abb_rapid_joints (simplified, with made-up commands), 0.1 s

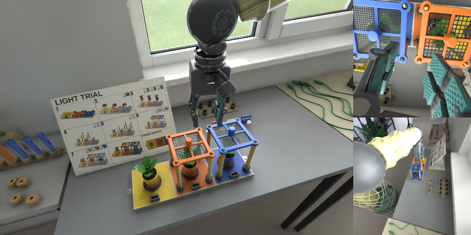R joints 116 30 62 105 -73 -72 104, 721 -52 216, 3 -2 -100, 61 79 0, 48. Torso joints 598. Base. Camera 491 210 517, 61 -44 -66, -64 -77 -8
MoveAbsJ [116.0,30.0,62.4,104.6,-72.9,-72.4,104.2], v10, fine, tool0;
g_MoveTo 48.3;
Set_torso [598.1];
Set_base [0.0,0.0,0.0];

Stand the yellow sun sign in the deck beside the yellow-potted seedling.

MoveAbsJ [116.8,34.7,60.5,106.8,-75.4,-72.3,100.4], v300, fine, tool0;
Set_torso [599.3];
Set_base [-0.1,0.0,0.0];
